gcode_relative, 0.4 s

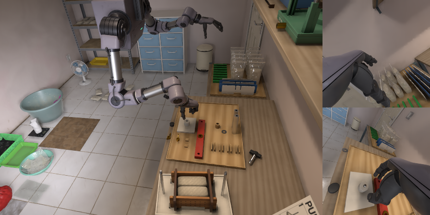R 389 -239 105, 1 0 -100, 50 86 0, 51, tips 15 14 124, 23 79 125, 5 79 125, -11 40 66, -27 38 59. L 499 380 347, 43 0 -90, -90 0 -43, 96, tips 15 12 123, 26 -105 124, 5 -106 125, -16 -106 122, -40 -102 103. Base. Camera 503 -1161 872, -22 77 -61, 97 21 -8

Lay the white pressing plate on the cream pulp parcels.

T1 G91 G1 X-3.9 Y5.2 Z-21.0 A0.5 B0.2 C0.5 S50.7
